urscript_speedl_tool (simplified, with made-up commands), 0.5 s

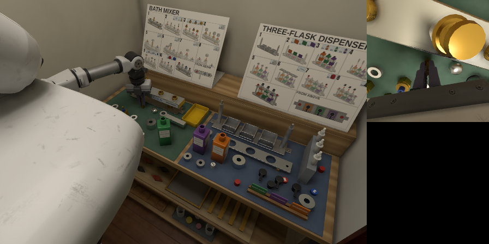R -212 640 807, 0 100 1, 100 0 -1, 6. Camera 676, -1 69 72, 100 1 0

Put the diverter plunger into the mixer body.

speedl(in_tool([-0.002, 0.025, -0.083, 0.00, 0.00, 0.00]), a=5)
rq_move(255)
